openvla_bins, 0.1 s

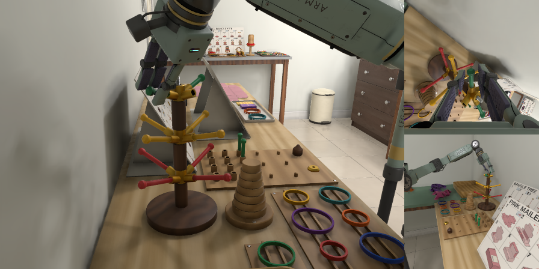R -81 -81 565, -40 60 69, -51 -77 37, 27. Base. Camera 399, 0 -94 -34

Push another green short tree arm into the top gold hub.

130 125 125 128 128 128 58 128 128 128
